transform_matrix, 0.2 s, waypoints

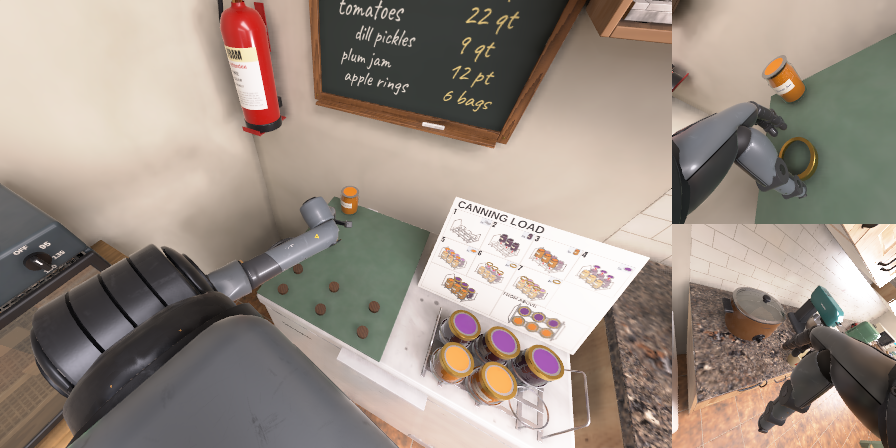R 429 -499 443, 2 -1 -100, 82 -57 2, 96, tips 17 -13 122, 29 106 123, 6 107 125, -18 107 121. L 529 442 58, -1 0 -100, -83 -56 1, 84, tips 17 3 124, 28 -96 125, 6 -97 125, -13 -40 66. Base. Camera 110 51 740, 51 43 -75, 65 -76 0
right matrix: 0.574 0.818 0.018 0.429 0.819 -0.574 -0.014 -0.499 -0.001 0.023 -1.000 0.443; gripper: 0.096; thumb: 0.017 -0.013 0.122; index: 0.029 0.106 0.123; middle: 0.006 0.107 0.125; ring: -0.018 0.107 0.121
left matrix: 0.565 -0.825 -0.010 0.529 -0.825 -0.565 0.004 0.442 -0.009 0.006 -1.000 0.058; gripper: 0.084; thumb: 0.017 0.003 0.124; index: 0.028 -0.096 0.125; middle: 0.006 -0.097 0.125; ring: -0.013 -0.040 0.066
base: 0.000 0.000 0.000

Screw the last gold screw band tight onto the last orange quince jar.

right matrix: 0.574 0.818 0.018 0.429 0.819 -0.574 -0.014 -0.500 -0.001 0.023 -1.000 0.443
left matrix: 0.565 -0.825 -0.010 0.531 -0.825 -0.565 0.004 0.442 -0.010 0.006 -1.000 0.042; gripper: 0.083
